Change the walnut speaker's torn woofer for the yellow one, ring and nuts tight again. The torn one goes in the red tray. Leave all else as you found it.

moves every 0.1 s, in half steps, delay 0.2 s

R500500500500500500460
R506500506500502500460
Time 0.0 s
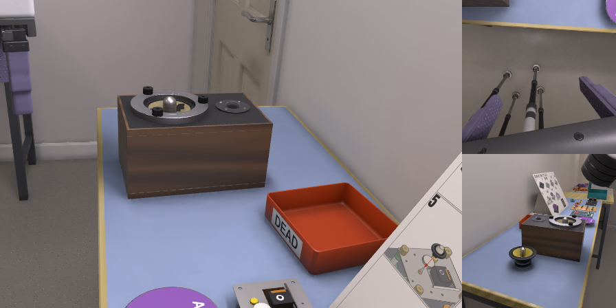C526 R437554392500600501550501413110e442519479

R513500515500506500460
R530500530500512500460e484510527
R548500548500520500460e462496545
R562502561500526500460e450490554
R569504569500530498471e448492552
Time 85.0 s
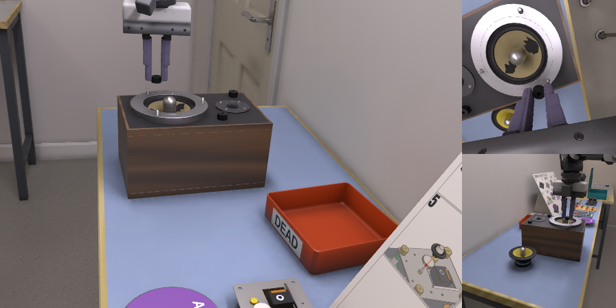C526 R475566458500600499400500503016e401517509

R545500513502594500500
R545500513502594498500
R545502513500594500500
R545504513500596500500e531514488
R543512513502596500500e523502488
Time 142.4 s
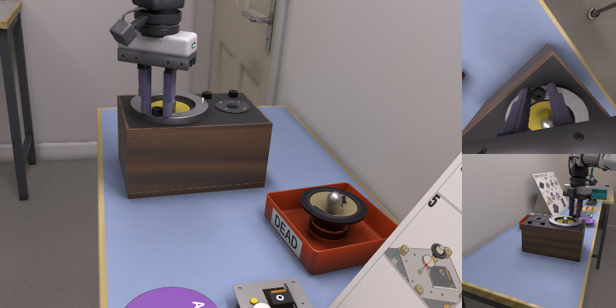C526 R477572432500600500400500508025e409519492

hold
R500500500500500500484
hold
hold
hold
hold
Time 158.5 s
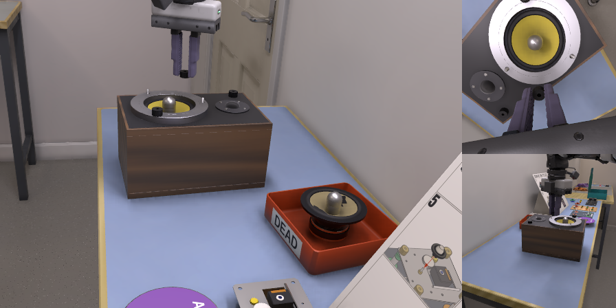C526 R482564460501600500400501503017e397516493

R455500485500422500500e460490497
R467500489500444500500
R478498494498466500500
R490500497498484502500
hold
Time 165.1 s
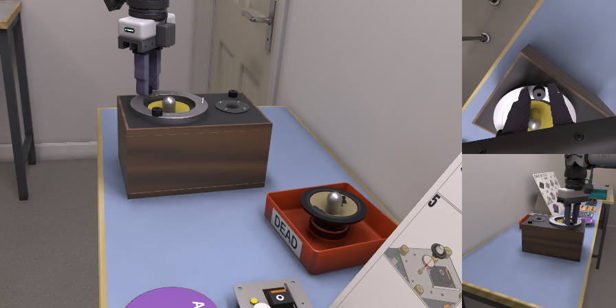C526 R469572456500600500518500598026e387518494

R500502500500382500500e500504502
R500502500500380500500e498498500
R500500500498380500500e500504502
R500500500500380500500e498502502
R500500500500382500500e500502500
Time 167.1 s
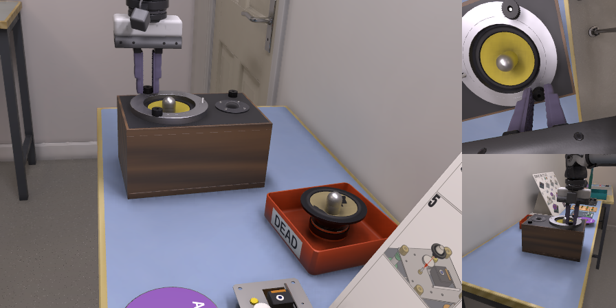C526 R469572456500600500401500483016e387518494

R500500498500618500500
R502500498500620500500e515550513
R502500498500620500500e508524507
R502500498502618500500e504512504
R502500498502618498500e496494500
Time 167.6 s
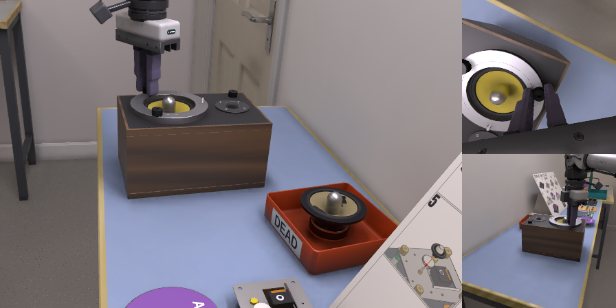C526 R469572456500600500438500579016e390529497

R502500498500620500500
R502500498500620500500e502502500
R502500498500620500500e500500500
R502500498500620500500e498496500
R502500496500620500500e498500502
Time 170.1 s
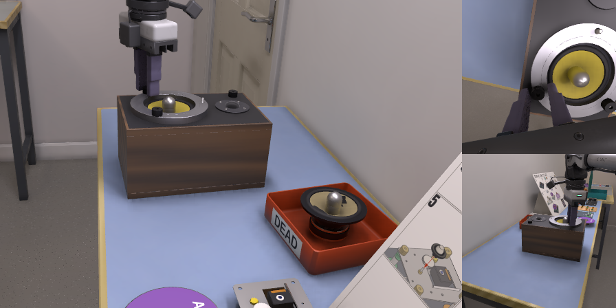C526 R469572456500600500581500441025e388520494

R500500498500380500500e498502502
R500500500500380500500e500500500
R500500500498382500500e500504502
R500500500500382500500e494494500
R500500500500380500500e500496498
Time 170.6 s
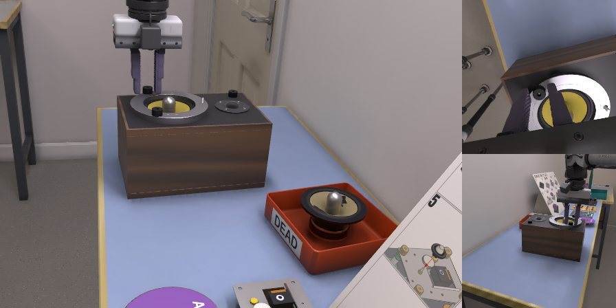C526 R469572456500600500588500547025e387518494

R500500500500380500500e500502500
R500500500500382498500e498500500
R500500500500382500500e500504502
R500500500498380500500e500500500
R502500500498380500500e500504502
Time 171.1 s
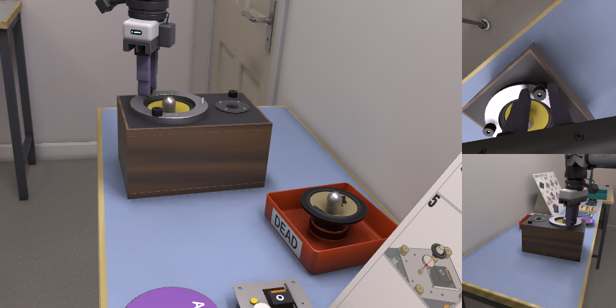C526 R469572456500600500496500600025e387518494

R500500500500380500500e500500500
R500500500500382500500e500500500
R500500500500382500500e502504502
R500500500500380500500e500498500
R500500500500388500500e496492498
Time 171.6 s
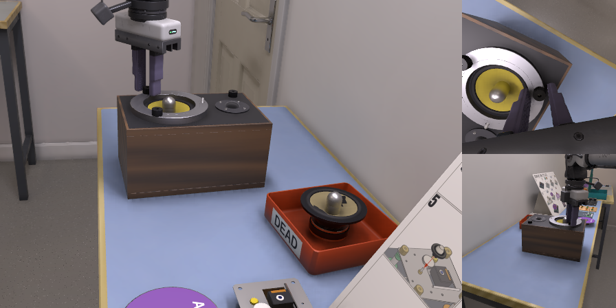C526 R469572456500600500408500540025e387519494

R500500500500430500500
hold
hold
hold
R500500500500500500484
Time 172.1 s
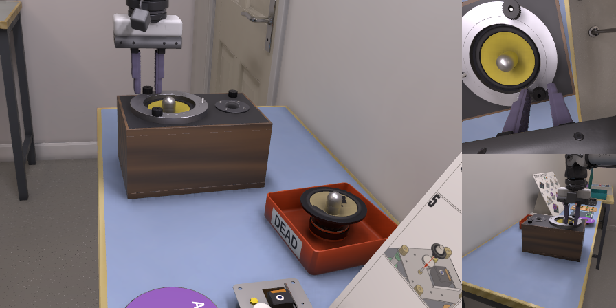C526 R469572456500600500403500476025e387517493

hold
hold
hold
hold
hold
R500500500500526500500
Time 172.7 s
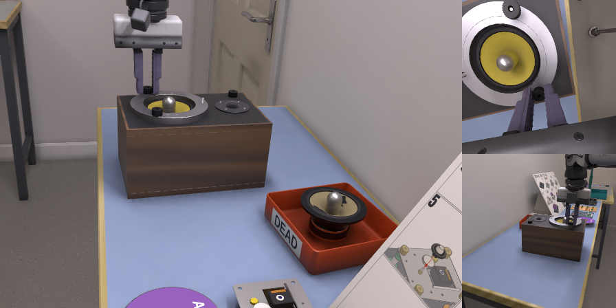C526 R469572456500600500403500476016e387517493

R500500500500574500500e507540515
R500500500500608500500
R500500500500618500500
R502500498500618500500
R502500498500618500500e508518505
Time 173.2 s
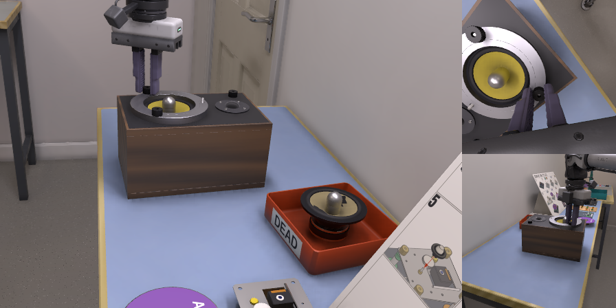C526 R469572456500600500410500544016e389526496

R502500498500620500500
R502500498500620500500e500498500
R502500498500620500500
R502500498500618500500e498490498
R502500498500618500500
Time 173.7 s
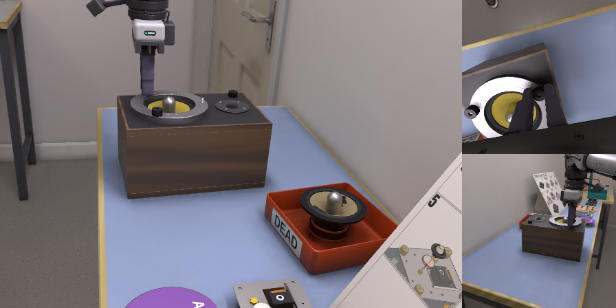C526 R469572456500600500501500600016e390530497

R502500498500620498500e498494498
R502500496500620498500
R502500496500620500500e502498500
R502500496500620500500e502500500
R502500496500620500500e498496500
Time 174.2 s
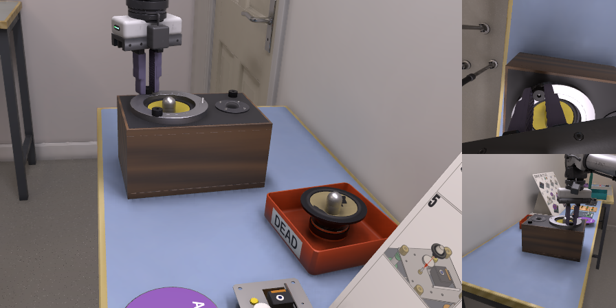C526 R469572456500600500590500543016e390530497

R500500496500620500500e502502500
R500500496500618500500e498496500
R500500496500618500500e500500500
R500500496500620500500e498496500
R500500496500620500500e500498500
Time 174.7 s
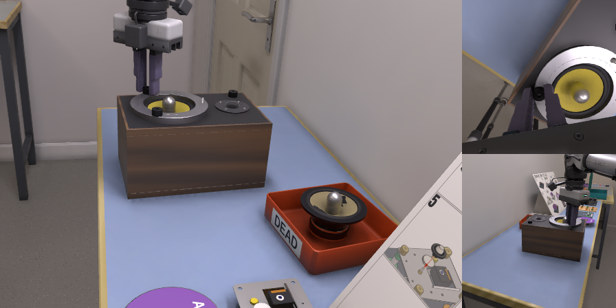C526 R469572456500600500578500438016e390530497

R500498496500620500500
R500498496500592500510
R500498496500544500509
R500498498500512500500
hold
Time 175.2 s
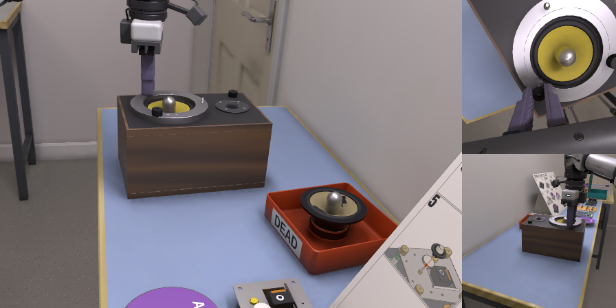C526 R469572456500600500503500400016e392533498

hold
hold
R498502500500474500500
R498502500500430500500
R500500500500400500500
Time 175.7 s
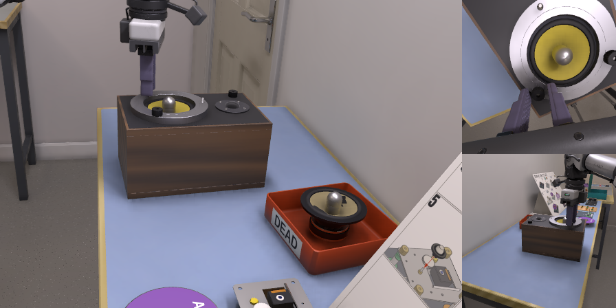C526 R469572456500600500509500400025e391533498

R500498500500392500500
R500500500498390500500e485452487
R500500500498390500500
R500500500500390500500
R500500500500388500500e492478493
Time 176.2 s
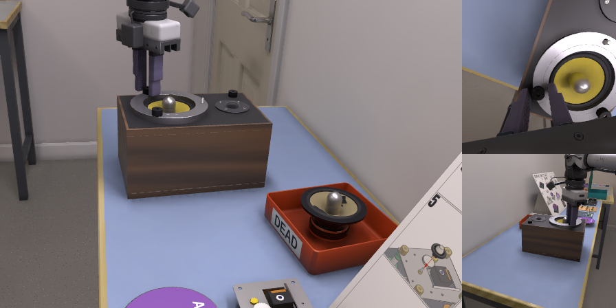C526 R469572456500600500588500453025e388521495

R500500500498388498500e496494498
R500500500498390498500e500508502
R500500500500390500500e500500500
R500500500500390500500e502502500
R500500500500390500500e498494498
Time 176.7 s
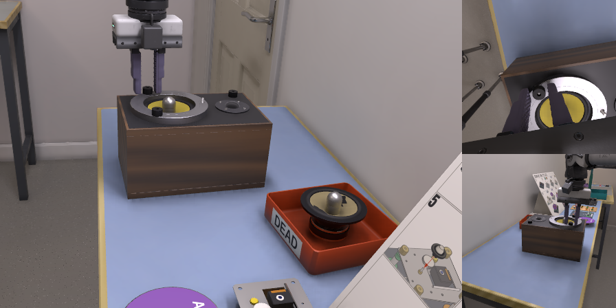C526 R469572456500600500585500553025e387518494

R500500500498390500500e500502500
R500500500498390500500e500506502
R500502500500390500500e502504502
R500500500500388500500e500498500
R500500500500388500500e500498500
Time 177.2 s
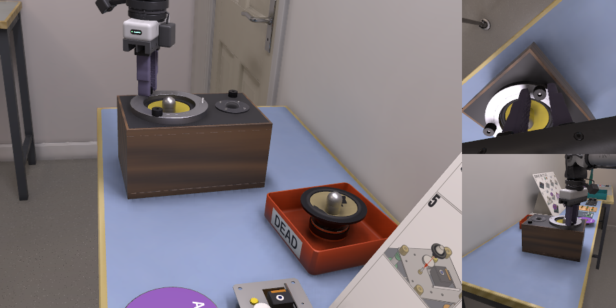C526 R469572456500600500498500600025e387518494

R500500500500390500500e498498500
R500500500500390500500e498498500
R500500500498390500500e498500500
R500500500498390500500e498498500
R500500500500414500500
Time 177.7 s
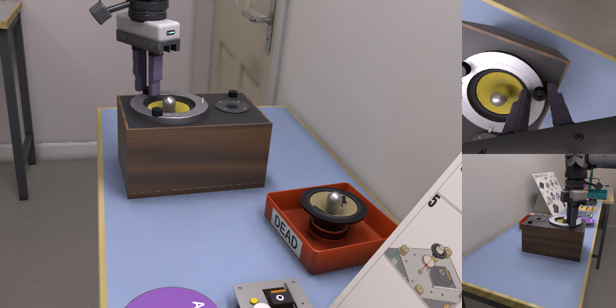C526 R469572456500600500412500548025e387518494

R500500500500458500500
hold
hold
R500500500500500500475
R500500500
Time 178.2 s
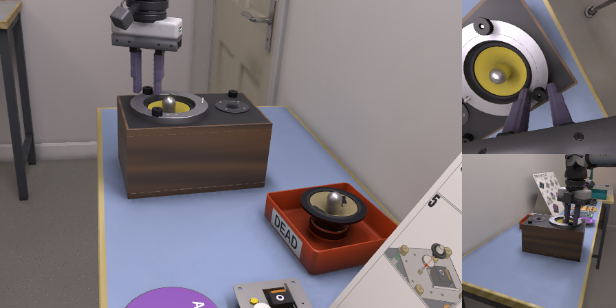C526 R469572456500600500401500511025e387516493

hold
hold
hold
hold
R500500500500506500500
R500500500500540500500e505524508
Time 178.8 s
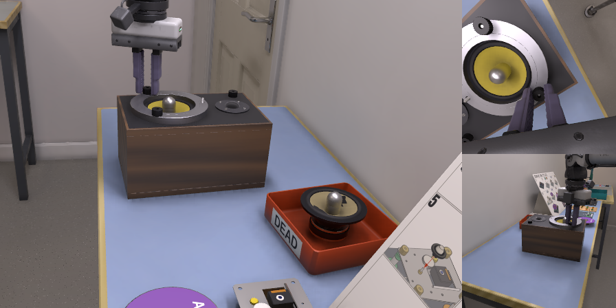C526 R469572456500600500401500511016e387516493

R500500500502576500500
R500500500502592500500
R502500500500596500500
R502500500500596500500
R502500498500596500500e513542511
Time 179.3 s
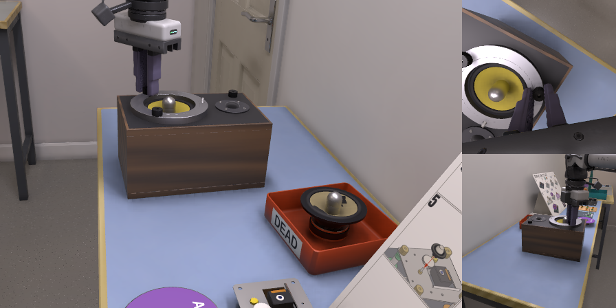C526 R469572456500600500428500569016e389524496

R502500498502594500500e506520506
R502500498502594498500e502502500
R502500498500596498500
R502500498500596500500e500498500
R502500498500596500500e502494498
